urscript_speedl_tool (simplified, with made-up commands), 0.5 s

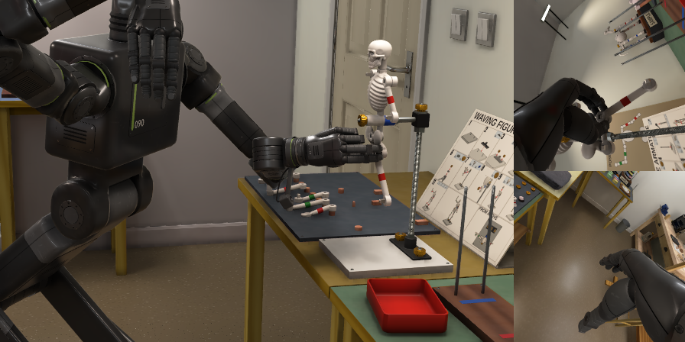R -126 189 1206, 0 100 0, 9 0 -100, 96, tips 15 -12 123, 21 106 124, 4 106 125, -13 107 122, -28 104 102. L 251 386 1651, 97 -2 24, -22 31 93, 12, tips 15 -33 123, 24 -59 124, 7 -60 124, -10 -43 56, -22 -42 51. Base. Camera 617, 1 25 97, 100 -3 0

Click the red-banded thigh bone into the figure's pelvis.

right: speedl(in_tool([0.003, 0.002, 0.001, 0.00, 0.00, 0.00]), a=5)
right: rq_move(0)
right: set_thumb([0.000, 0.000, 0.000])
right: set_index([0.000, 0.000, 0.000])
right: set_middle([0.000, 0.000, 0.000])
right: set_ring([0.000, 0.000, 0.000])
right: set_little([0.000, 0.000, 0.000])
left: speedl(in_tool([0.001, -0.001, -0.016, 0.00, 0.00, 0.00]), a=5)
left: rq_move(255)
left: set_thumb([-0.001, 0.002, 0.001])
left: set_index([0.002, -0.001, 0.001])
left: set_middle([0.000, 0.000, 0.000])
left: set_ring([0.000, 0.000, 0.000])
left: set_little([0.000, 0.000, 0.000])
set_base([0.001, 0.001, 0.002])
